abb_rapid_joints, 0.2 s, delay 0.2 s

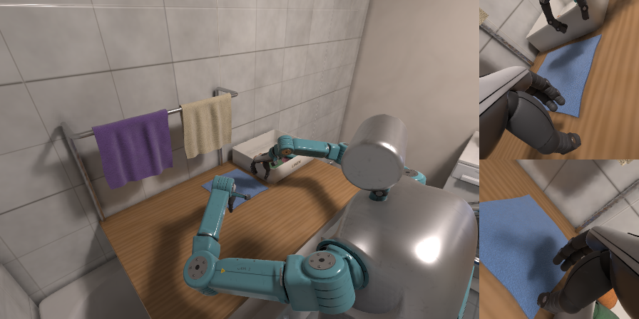R joints 92 33 -72 91 52 -74 47, 659 -140 97, 4 1 -100, 98 17 4, 48, tips 15 15 124, 22 78 125, 4 79 125. L joints 79 34 -58 98 63 -68 12, 603 94 82, 5 -6 -100, -72 69 -8, 48, tips 15 -15 124, 21 -78 125, 4 -79 125. Torso joints 185. Base. Camera 4 574 762, 64 -57 -51, -67 -74 -1
T_ROB_R: MoveAbsJ [92.3,33.0,-71.9,90.8,51.9,-73.7,46.6], vmax, fine, tool0;
T_ROB_R: g_MoveTo 47.8;
T_ROB_R: Set_thumb [15.2,15.5,124.3];
T_ROB_R: Set_index [21.6,77.9,125.1];
T_ROB_R: Set_middle [3.9,78.6,125.4];
T_ROB_L: MoveAbsJ [79.2,34.1,-57.8,97.9,63.5,-68.4,11.6], vmax, fine, tool0;
T_ROB_L: g_MoveTo 48.2;
T_ROB_L: Set_thumb [14.8,-15.4,124.3];
T_ROB_L: Set_index [21.2,-78.3,125.4];
T_ROB_L: Set_middle [4.0,-78.8,124.9];
Set_torso [185.0];
Set_base [0.0,0.0,0.0];

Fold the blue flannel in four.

T_ROB_R: MoveAbsJ [89.6,32.7,-72.5,87.5,50.7,-70.2,44.9], vmax, fine, tool0;
T_ROB_R: g_MoveTo 47.7;
T_ROB_R: Set_thumb [15.3,15.7,124.3];
T_ROB_R: Set_index [21.6,78.2,125.2];
T_ROB_L: MoveAbsJ [81.9,21.7,-61.6,85.5,49.4,-71.2,27.1], vmax, fine, tool0;
T_ROB_L: Set_thumb [14.9,-15.2,124.3];
T_ROB_L: Set_index [21.2,-78.4,125.4];
T_ROB_L: Set_middle [4.0,-78.9,124.9];
Set_base [0.0,-0.2,0.0];
